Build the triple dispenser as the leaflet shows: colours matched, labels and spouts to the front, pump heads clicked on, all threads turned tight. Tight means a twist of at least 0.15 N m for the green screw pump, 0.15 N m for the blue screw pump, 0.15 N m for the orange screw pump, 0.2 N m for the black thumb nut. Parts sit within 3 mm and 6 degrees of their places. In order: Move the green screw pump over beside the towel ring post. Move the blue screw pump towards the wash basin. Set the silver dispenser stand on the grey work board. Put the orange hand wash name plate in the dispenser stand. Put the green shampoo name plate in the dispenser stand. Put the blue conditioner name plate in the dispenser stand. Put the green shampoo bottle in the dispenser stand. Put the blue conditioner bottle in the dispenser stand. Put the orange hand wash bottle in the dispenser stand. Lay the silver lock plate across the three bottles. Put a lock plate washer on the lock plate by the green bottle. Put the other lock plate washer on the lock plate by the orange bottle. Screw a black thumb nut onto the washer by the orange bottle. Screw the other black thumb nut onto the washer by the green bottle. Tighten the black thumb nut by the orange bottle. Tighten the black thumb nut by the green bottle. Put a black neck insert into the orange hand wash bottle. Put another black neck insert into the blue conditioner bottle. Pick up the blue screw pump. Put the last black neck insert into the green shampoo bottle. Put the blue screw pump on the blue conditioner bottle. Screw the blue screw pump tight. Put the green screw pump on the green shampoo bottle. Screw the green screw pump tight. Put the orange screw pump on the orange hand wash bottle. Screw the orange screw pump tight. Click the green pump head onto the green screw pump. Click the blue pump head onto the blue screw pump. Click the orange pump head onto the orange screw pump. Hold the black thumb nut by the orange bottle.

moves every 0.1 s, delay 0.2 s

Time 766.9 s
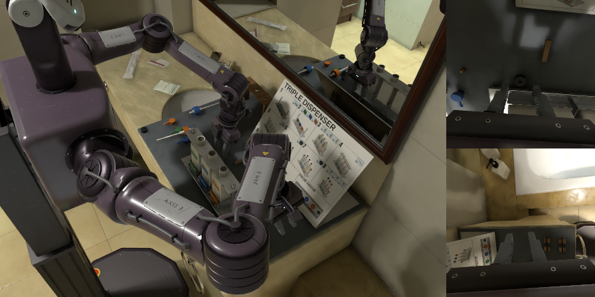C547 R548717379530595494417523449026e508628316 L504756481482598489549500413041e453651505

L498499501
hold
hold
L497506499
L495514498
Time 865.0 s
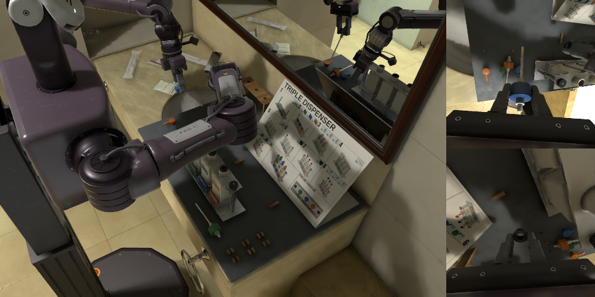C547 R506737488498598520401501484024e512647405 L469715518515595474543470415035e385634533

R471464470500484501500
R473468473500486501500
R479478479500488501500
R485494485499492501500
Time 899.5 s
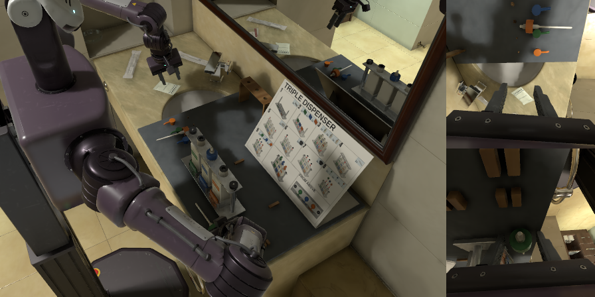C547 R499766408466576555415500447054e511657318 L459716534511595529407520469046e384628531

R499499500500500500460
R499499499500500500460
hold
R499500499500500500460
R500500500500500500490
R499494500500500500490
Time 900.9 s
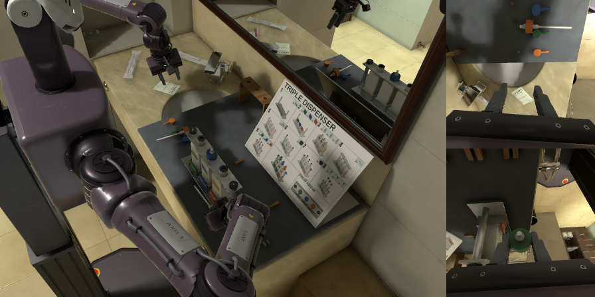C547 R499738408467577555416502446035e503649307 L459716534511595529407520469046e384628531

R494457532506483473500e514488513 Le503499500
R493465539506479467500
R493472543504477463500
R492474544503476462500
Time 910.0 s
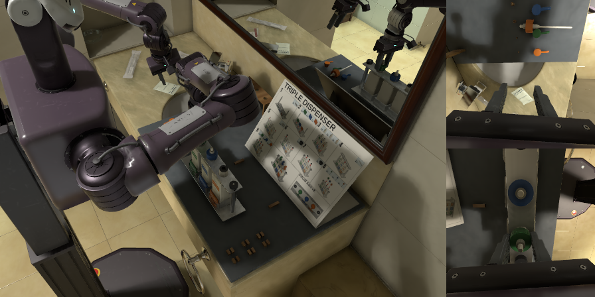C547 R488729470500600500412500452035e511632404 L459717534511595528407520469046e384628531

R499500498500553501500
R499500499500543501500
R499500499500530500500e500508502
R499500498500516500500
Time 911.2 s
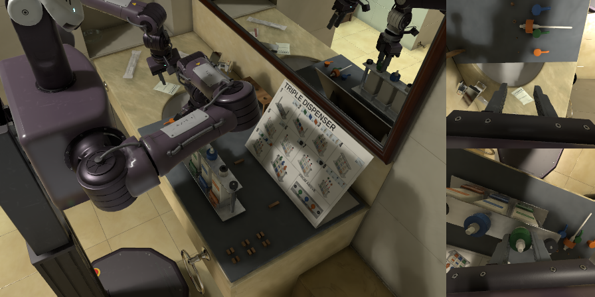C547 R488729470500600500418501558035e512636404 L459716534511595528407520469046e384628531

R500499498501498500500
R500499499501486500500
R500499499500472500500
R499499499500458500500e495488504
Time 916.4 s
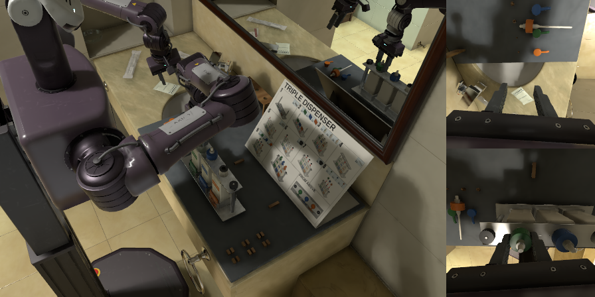C547 R488730470500600500551500414035e511632405 L459717534511595528407520469046e384628531

R500499498500555500500e499502502
R500499498500555499500e499502502
R500499498500555500500e498498502
R500499498500555500500e498501503
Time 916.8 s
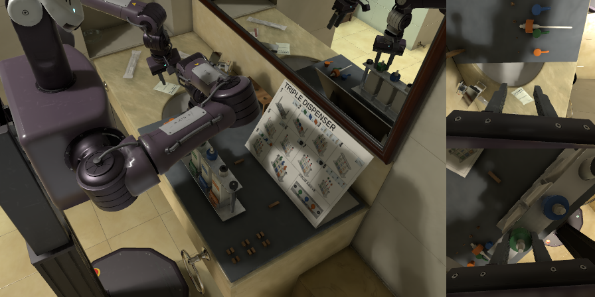C547 R488730470500600500469500405035e511633405 L459716534511595528407520469046e384628531

R499499499500555500500e498501503
R499499498500555500500e499502502
R500499498500555500500e498501503
R500499498500555500500e499499501
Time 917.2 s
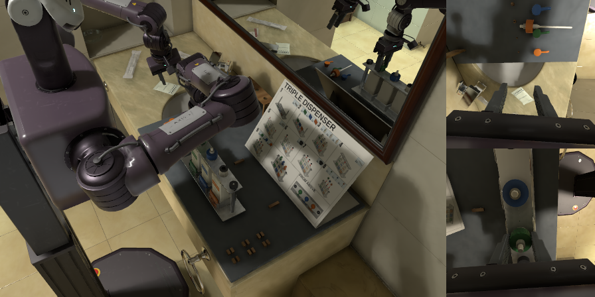C547 R488730470500600500408500460035e511633405 L459717534511595528407520469046e384628531

R500499498500553500500e499500501
R499499498500543500500
R499499498500531500500
R500499498500517500500
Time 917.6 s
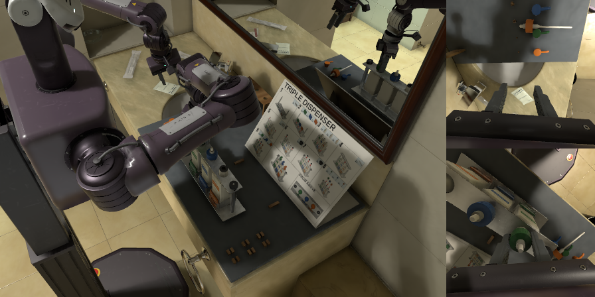C547 R488730470500600500408500539035e511633404 L459717534511595528407520469046e384628531

hold
hold
R499499499
hold
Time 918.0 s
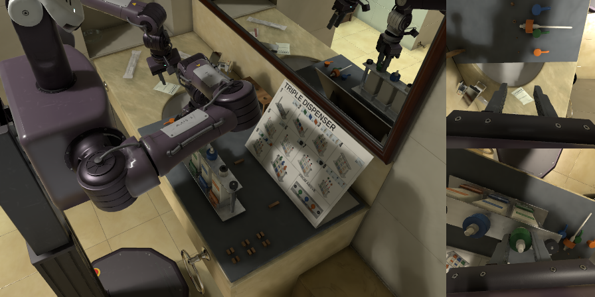C547 R488730470500600500418499558035e512635404 L459716534511595528407520469046e384628531

R499499499500500500510
R500499498500500500509
hold
hold
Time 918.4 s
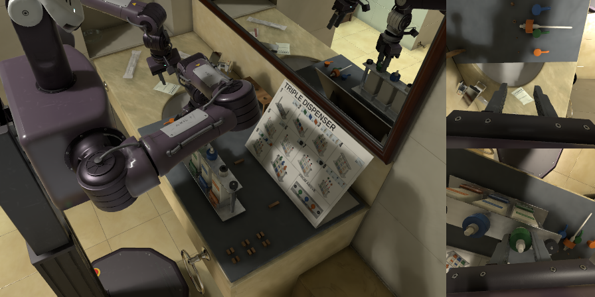C547 R488730470500600500418500558035e512635404 L459716534511595528407520469046e384628531

R499499499
hold
R499500499500492500500
R500500498500479500500
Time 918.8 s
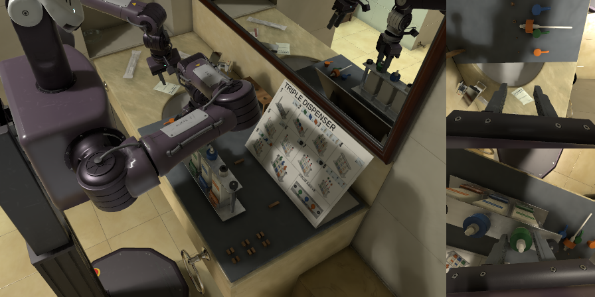C547 R488730470500600500418500558044e512635404 L459716534511595528407520469046e384628531

R500499498500465500500e495488504
R499499498500454500500
R499499499501447500500
R500499499500445500500e492485505
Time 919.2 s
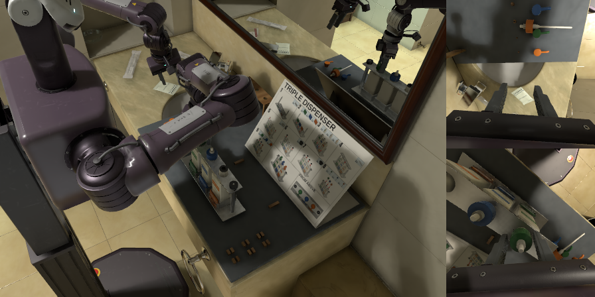C547 R488730470500600500402500521044e511632405 L459716534511595528407520469046e384628531

R500499499500445500500
R499499498500445500500e490483505
R499499498501445500500
R500499499501445500500e488484506
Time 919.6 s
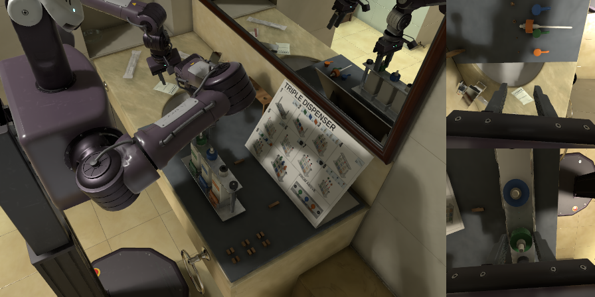C547 R488730470500600500419499441044e508625407 L459717534511595528407520469046e384628531

R500499499500446500500
R500499498500445500500e491491505
R499499498500445500500e497498502
R499499499501445500500e500501501
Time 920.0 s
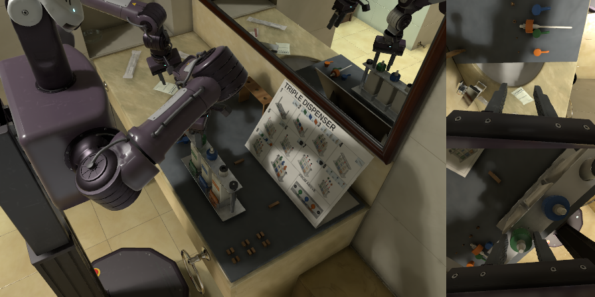C547 R488730470500600500490500400044e503618409 L459716534511595528407520469046e384628531

R500499499501445500500e499501501
R500500498500445500500e499502502
R499499498500445500500e499502502
R499499499500445500500e500501501
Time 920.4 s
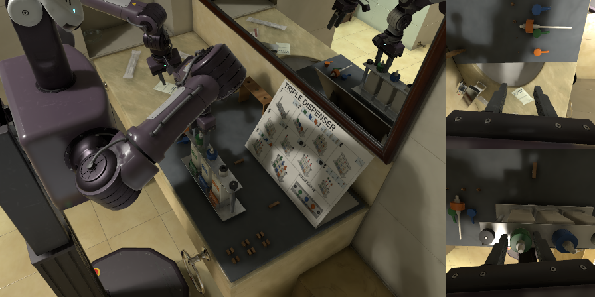C547 R488730470500600500568500427044e502617409 L459717534511595528407519469046e384628531

R500499499500445500500e499501502
R500499499501446500500e500501501
R500500498501446500500e501503500
R500500498500445500500e500502501
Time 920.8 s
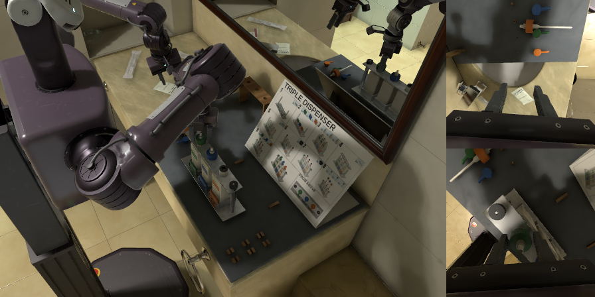C547 R488730470500600500600500502044e502617409 L459716534511595528407520469046e384628531

R500499499500445500500e498501503
R500499499500445500500e498500502
R499499498500445500500e500503501
R499499498500445500500
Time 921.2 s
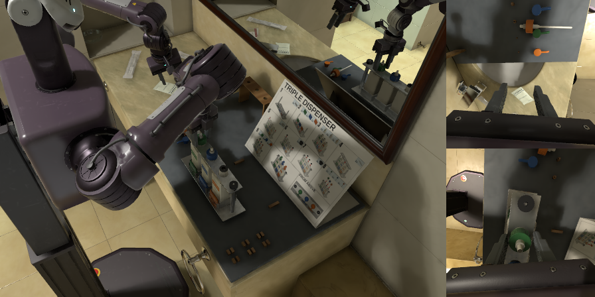C547 R488730470500600500565500576044e502616409 L459716534511595528407520469046e384628531

R500499499500451500500
R499499499500462500500
R499499499500477500483
R500500498500490500500
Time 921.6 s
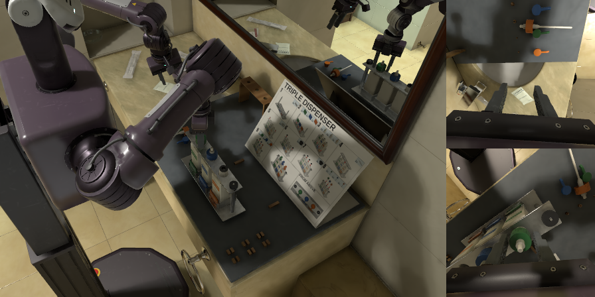C547 R488730470500600500493500600044e499614409 L459716534511595528407520469046e384628531

hold
R500499498
hold
hold
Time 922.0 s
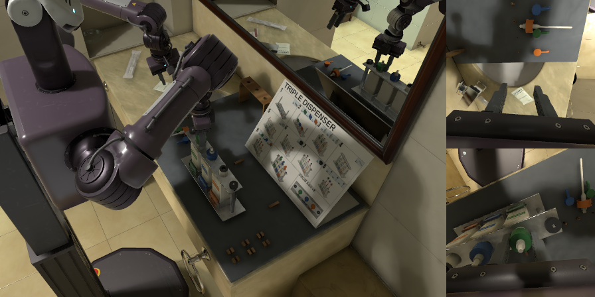C547 R488730470500600500478500598035e498612410 L459716534511595528407520469046e384628531

R499499498500508500500
R499499498500522500490
R499499498500535500500
R500499499500546500500
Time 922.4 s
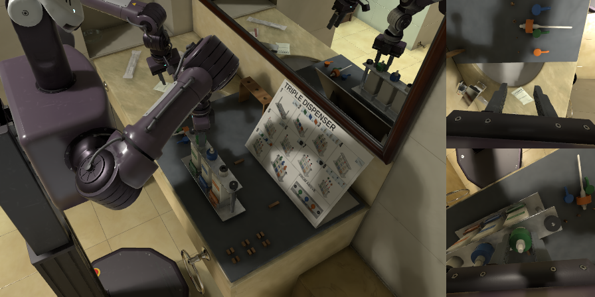C547 R488730470500600500488500599035e498613410 L459717534511595528407520469046e384628531

R500499499500553500500
R500499499500555500500
R499499498501555500500
R499499498501555500500
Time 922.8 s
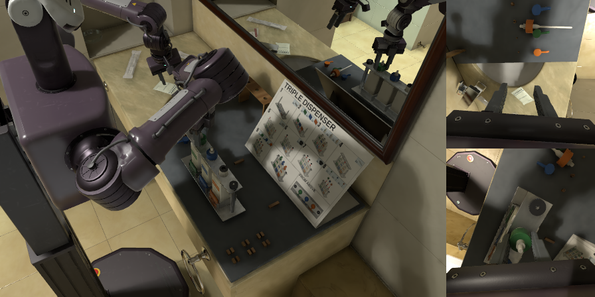C547 R488730470500600500557500582035e503619408 L459716534511595528407520469046e384628531

R500499499500555500500
R500499499500555500500
R500499499501555500500
R500499499501555500500
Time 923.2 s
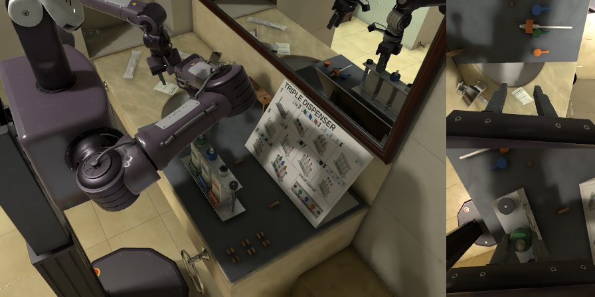C547 R488730470500600499599500512035e508627406 L459716534511595528407520469046e384628531

R500499499500555500500e502508500
R500499499500555500500e500503501
R499499499500554499500e499501502
R499499499500555499500e499499501
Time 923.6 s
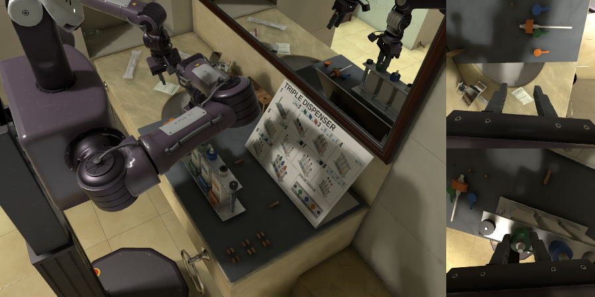C547 R488730470499600500575500434035e511633405 L459716534511595528407520469046e384628531

R499499498500555500500e499499501
R500499498500555500500e499499501
R500499498500555500500e499502502
R500499498500555499500e499499501
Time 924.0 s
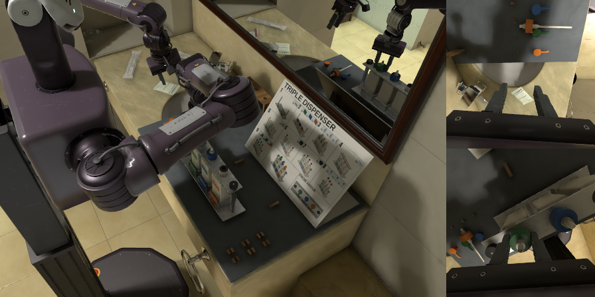C547 R488730470500600500500500400035e511633405 L459717534511595528407520469046e384628531

R500499498500555499500e498501503
R499499499500555500500e498501503
R500499499500555500500e499499501
R500499498500556500500e500501500
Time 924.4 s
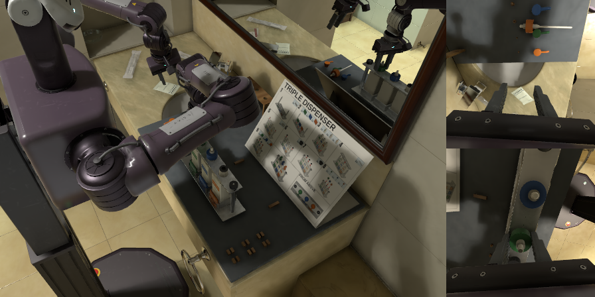C547 R488730470500600500425500433035e511633405 L459716534511595528407520469046e384628531

R500499499500557500500e500500500
R500499499500557500500
R500499499500550500500e502510500
R500500498500539500500
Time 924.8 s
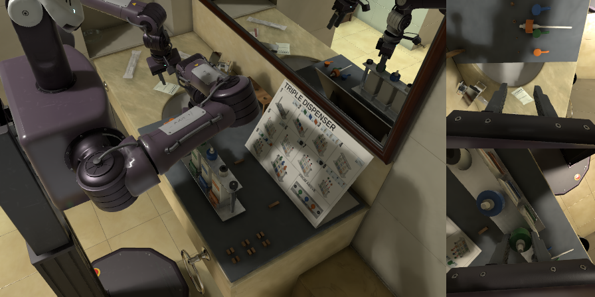C547 R488730470500600500401500510036e511633405 L459716534511595528407520469046e384628531

R499500498500525500500
R499500498500511500500
hold
hold
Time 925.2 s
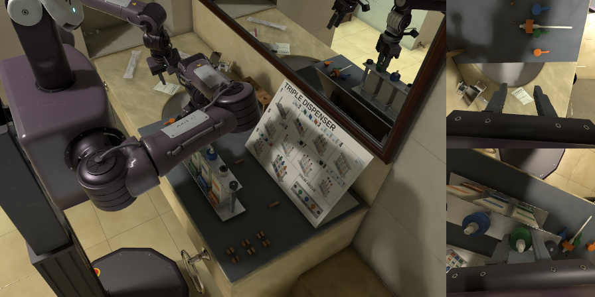C547 R488730470500600500417500556035e512636404 L459717534511595528407520469046e384628531

R500500499500502500511
hold
hold
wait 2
R499499498
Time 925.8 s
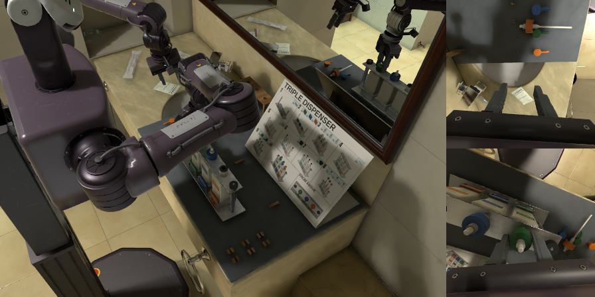C547 R488730470500600500418500557045e512637404 L459716534511595528407520469046e384628531

hold
hold
hold
R500488499e497487501 L502505495498492498500
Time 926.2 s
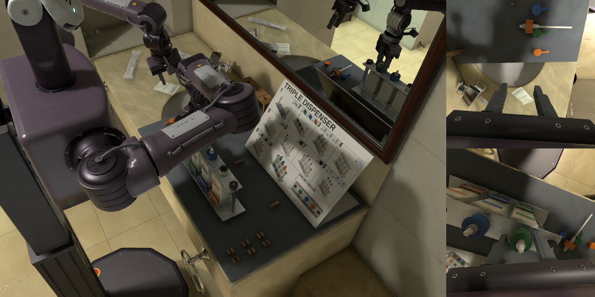C547 R488730470500600500418500557046e512637404 L459716534511595528407520469046e384628531

R500477499e496476500 L505513492495482496500e511507503
R499469498e496476498 L508522487492470494500
R500468497e496475496 L510530483490461492500
R507477488500497499500e499475490 L512533481489456493500e524516504
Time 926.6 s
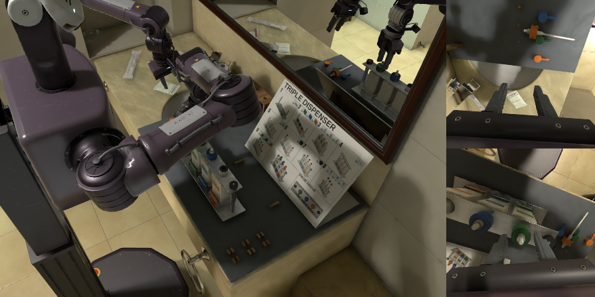C547 R488724470500600500418500557046e511631404 L460721532509596525416521451046e386629532

R515489476500493497500e505482483 L512534481489454494500
R524497463499489496500e512489473 L512534480489453495500
R531500453498486495500e514490465 L513532481490454496500
R533501449498485494500e513490461 L512530482491457498500
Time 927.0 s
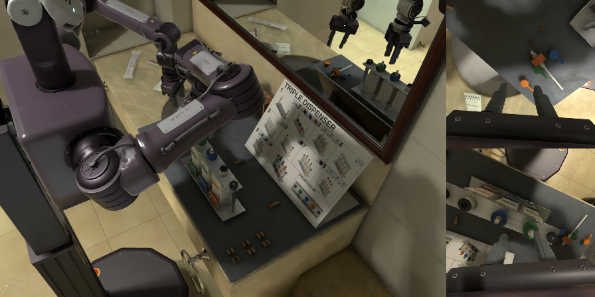C547 R493716463503600500414503551046e512621398 L466736525505599514468515406046e397635533

R533500449498485494500e511490459 L509527484492462499500
R533499449497485494500e508491459 L506519489495473499500
R532500449496485494500e506493459 L503511493497484499500
R532500450496485494500e503495458 L501504496498492500500
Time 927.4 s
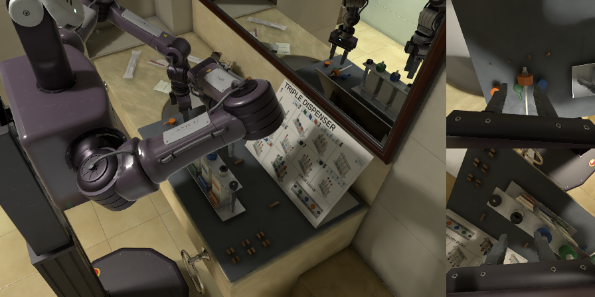C547 R508716441512599498405512530046e518616380 L471749517502600503529502404046e407642533

R533500449496485494500e501497455
R534500449496485494500e500503453
R534500450495485494500 L500499499
R531500453495487495500
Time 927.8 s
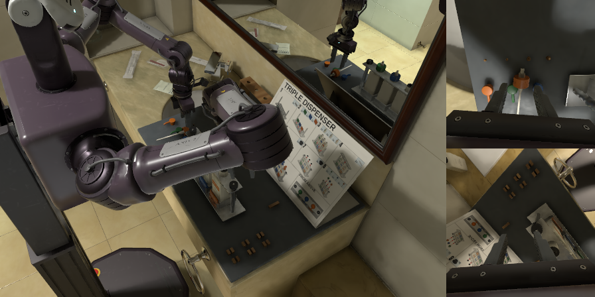C547 R523716419521598497403521506046e519614360 L472751516502600501539500408046e408644533

R526500459496488496500
R518500470496491497500
R511499482497495497500
R505499492
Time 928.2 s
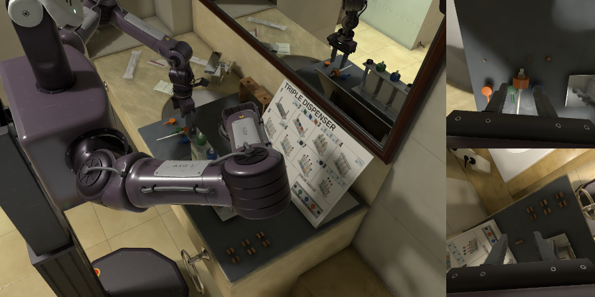C547 R536717400528596496405527486046e517617339 L472751516502600501539500408046e408644533

hold
R499499500500500500500
hold
R499499499
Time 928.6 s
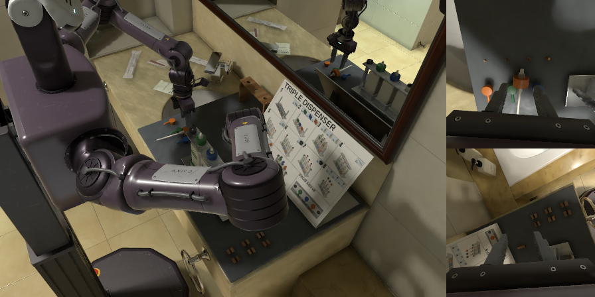C547 R538717397530595495406529482046e516618334 L472752516502600501539500408046e408644533

hold
hold
hold
R498499500
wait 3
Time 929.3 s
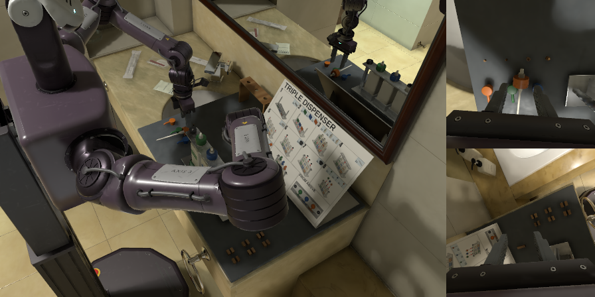C547 R538717397530595495406529482046e516618334 L472751516502600501539500408046e408644533

L500500501495501502508
L501501504488502504500
L502501506482502507500
L503501507479503508500
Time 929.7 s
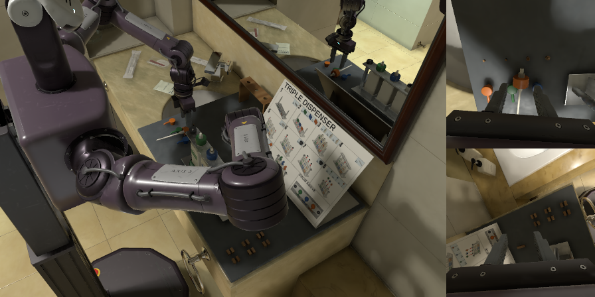C547 R537716397530595495406529482046e516618335 L472752517500600495538496408046e409644533

L504500505483502505500
L502499503489501503500
L500498501495501502500
hold
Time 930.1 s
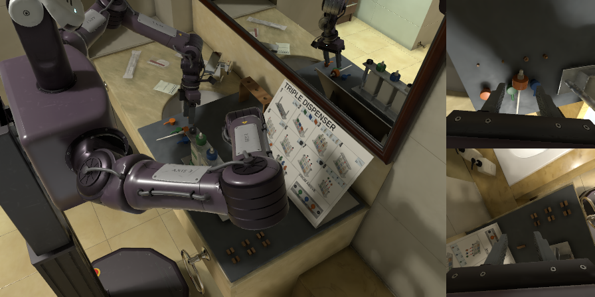C547 R538717397530595495406529482046e516618335 L474752520490595469537475410054e416646531

L498499499500500500500
hold
L499501499
L498509497
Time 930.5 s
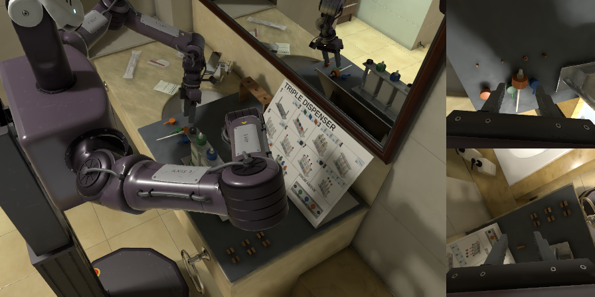C547 R537716397530595495406529482046e516618334 L474752520489594466536472411054e418647530

L496517494
L495521492
L495523491
L497520492
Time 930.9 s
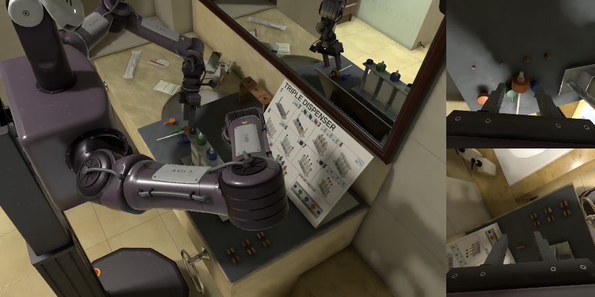C547 R537717397530595495406529482046e516618334 L473757518489593466536472411054e419649530

L498514494
L499507497
hold
hold
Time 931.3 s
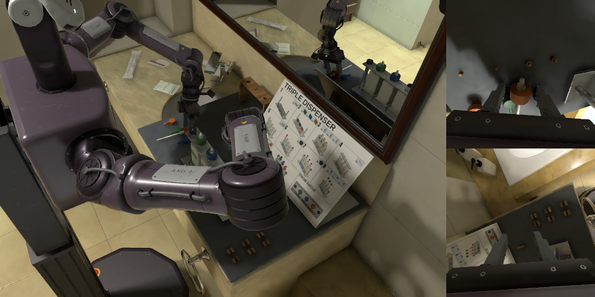C547 R537716397530595495406529482046e516618334 L472765515489593466536472411053e420654529

hold
L498501499499500500460
L498501499499500500460
L498501499500500500460
L499501498500500500460
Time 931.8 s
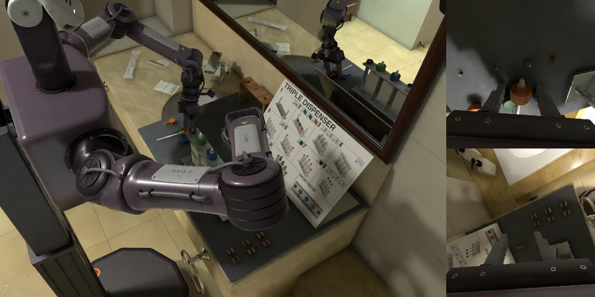C547 R537717397530595495406529482046e516618335 L472765515489594466536472411053e420654529

L499499499500500500465
hold
hold
L501497499
L503494499
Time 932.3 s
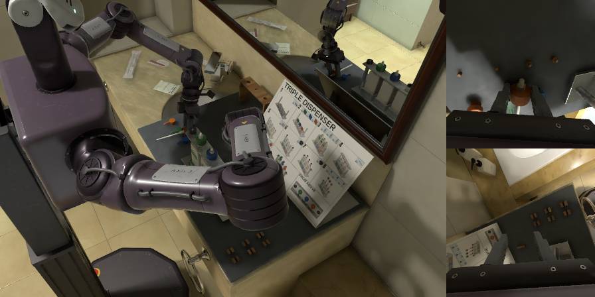C547 R537717397530595495406529482046e516618334 L472766515489593466537473411035e420654529

L502488499500499500500
L498483498501496500500
L489482496503485500500
L480485493505473501500
